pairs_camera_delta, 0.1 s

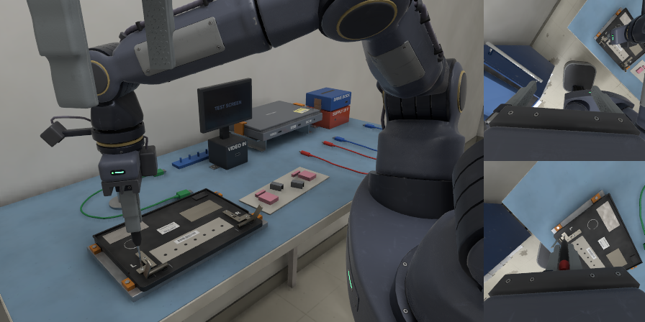R -165 89 576, 3 91 41, -17 -40 90, 15. L -80 -66 264, 3 91 40, 21 -40 89, 110. Base. Camera 435, -2 -91 -40

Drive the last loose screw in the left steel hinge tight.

R: position x=+0 y=-2 z=-1 rotation rx=-0.3 ry=-6.7 rz=-2.9 grip=-15 | L: position x=+0 y=+0 z=+0 rotation rx=+0.0 ry=+0.0 rz=+0.1 | base forward=+0 left=+0 turn_left=+0.0
